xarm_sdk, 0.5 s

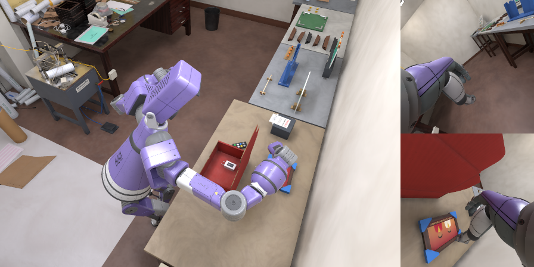R 572 -268 220, 37 -3 -93, 12 99 2, 70, tips 15 5 124, 24 89 125, 6 89 125, -10 40 66. L 346 554 144, 21 27 -94, -73 -60 -34, 42, tips 15 -18 124, 24 -75 125, 6 -75 125, -10 -40 66. Base. Camera -41 -789 1269, 24 59 -77, 93 -38 1
right.set_servo_cartesian([571.9, -267.6, 220.1, 179.1, 21.8, 172.6])
right.set_gripper_position(617)
right.move_thumb(15.3, 4.5, 124.4)
right.move_index(24.0, 89.4, 125.4)
right.move_middle(6.4, 89.1, 125.5)
right.move_ring(-9.9, 40.4, 66.0)
left.set_servo_cartesian([345.5, 554.2, 143.6, -160.2, 4.3, -49.2])
left.set_gripper_position(371)
left.move_thumb(14.8, -18.2, 124.3)
left.move_index(23.8, -75.0, 125.3)
left.move_middle(6.1, -75.2, 124.8)
left.move_ring(-9.8, -40.4, 66.2)
base.move(0.0, 0.0, 0.0)

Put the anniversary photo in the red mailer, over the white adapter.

right.set_servo_cartesian([616.2, -259.7, 112.2, 177.6, 22.0, 168.4])
right.set_gripper_position(619)
right.move_thumb(15.3, 4.3, 124.4)
right.move_index(24.0, 89.6, 125.4)
right.move_middle(6.3, 89.3, 125.5)
right.move_ring(-9.9, 40.4, 66.1)
left.set_servo_cartesian([345.5, 554.5, 143.4, -160.2, 4.2, -49.2])
left.set_gripper_position(374)
left.move_thumb(14.6, -18.2, 124.3)
left.move_index(23.9, -74.9, 125.3)
left.move_ring(-9.8, -40.4, 66.3)
base.move(-0.1, 0.1, 0.0)
